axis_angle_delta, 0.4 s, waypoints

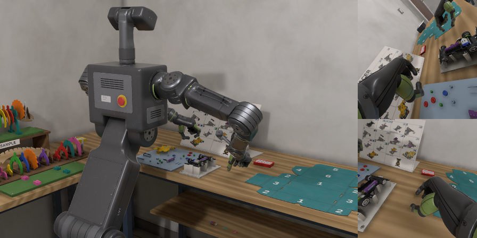R 340 -309 47, 20 48 -86, 98 -13 15, 17, tips 15 24 124, 15 70 125, 7 44 74, -10 40 66, -21 39 60. L 451 -28 100, 29 -20 -94, -34 89 -30, 10, tips 18 -29 106, 17 -65 108, 7 -44 75, -10 -40 66, -21 -39 60. Base. Camera -1182 -1092 664, 80 56 -23, 57 -82 0

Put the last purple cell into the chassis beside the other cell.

right position: 0.0 0.0 0.0; thumb: 0.0 0.0 0.0; index: 0.0 0.0 0.0; middle: 0.0 -0.1 -0.1; ring: 0.0 0.0 0.0; little: 0.0 0.0 -0.1
left position: -9.1 5.5 -3.6; rotation: 0.52 0.46 -0.72 28.9; gripper: 1.0; thumb: 0.0 0.0 0.0; index: 0.0 0.0 0.0; middle: 0.0 0.0 0.0; ring: 0.0 0.0 0.0; little: 0.1 0.0 0.0
base: 0.0 0.0 0.0
